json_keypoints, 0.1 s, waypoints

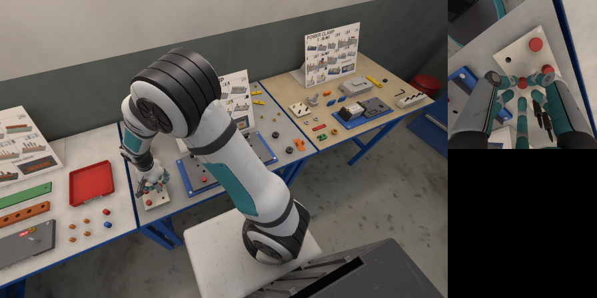R 440 275 63, 0 0 -100, 99 12 0, 33, tips 0 -24 146, 23 -8 146, 14 20 147, -14 20 146, -23 -7 147. Base. Head -23 55. Camera 7 160 825, 52 -23 -82, -40 -92 0
{"arm": {"points": [440.3, 275.1, 183.0, 413.7, 271.5, 63.0, 466.3, 277.8, 62.9], "thumb": [0.0, -24.5, 146.4], "index": [23.2, -7.7, 146.4], "middle": [14.4, 20.1, 146.5], "ring": [-14.4, 19.5, 146.2], "little": [-23.3, -7.2, 146.8]}, "base": [0.0, 0.0, 0.000], "head": [-0.409, 0.968]}

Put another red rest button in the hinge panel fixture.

{"arm": {"points": [440.3, 275.0, 165.0, 415.6, 271.8, 45.0, 464.4, 277.6, 44.9], "thumb": [0.0, -21.5, 146.4], "index": [20.7, -6.2, 146.4], "middle": [12.4, 17.6, 146.5], "ring": [-12.4, 17.5, 146.2], "little": [-19.8, -6.7, 146.8]}, "base": [-0.2, -0.2, 0.001], "head": [-0.406, 0.963]}
